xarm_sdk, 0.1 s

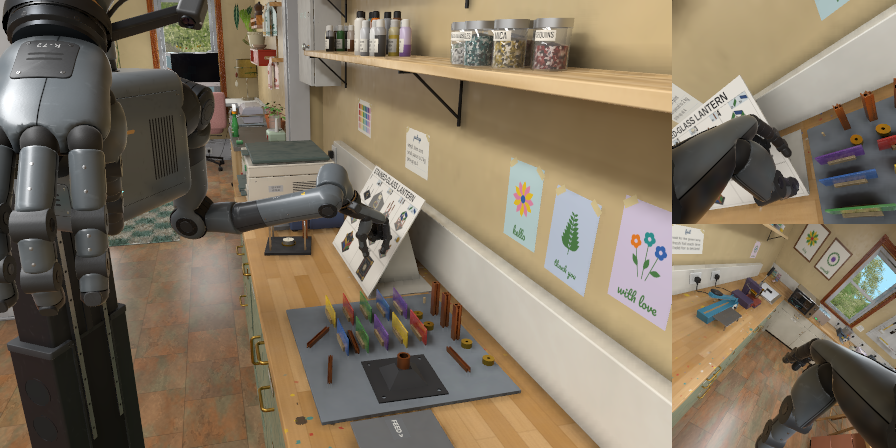R 479 -500 530, -1 0 -100, 50 -87 0, 96, tips 17 -13 122, 29 106 123, 6 107 125, -18 107 121. L 412 471 154, 3 3 -100, -61 -79 -4, 17, tips 16 -23 124, 26 -69 125, 6 -44 75, -13 -40 67. Base. Camera 740 -762 660, -31 89 -32, 94 33 0
right.set_servo_cartesian([478.7, -500.1, 529.9, -179.7, 0.4, 30.1])
right.set_gripper_position(850)
right.move_thumb(16.9, -12.7, 121.9)
right.move_index(29.1, 106.0, 123.5)
right.move_middle(5.6, 107.0, 124.6)
right.move_ring(-18.0, 106.8, 121.1)
left.set_servo_cartesian([411.6, 471.3, 154.2, -177.4, -0.5, -37.7])
left.set_gripper_position(147)
left.move_thumb(16.3, -23.4, 123.6)
left.move_index(25.5, -69.0, 125.3)
left.move_middle(5.6, -43.9, 75.1)
left.move_ring(-13.1, -40.4, 66.9)
base.move(0.0, 0.0, 0.0)

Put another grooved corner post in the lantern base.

right.set_servo_cartesian([478.8, -499.9, 529.8, -179.7, 0.5, 30.1])
right.move_thumb(16.8, -12.7, 121.9)
left.set_servo_cartesian([474.7, 455.9, 144.9, -177.8, -0.4, -38.9])
left.set_gripper_position(150)
left.move_thumb(16.4, -23.0, 123.6)
left.move_index(25.0, -69.3, 125.4)
left.move_middle(5.6, -43.8, 75.1)
left.move_ring(-13.1, -40.4, 67.0)
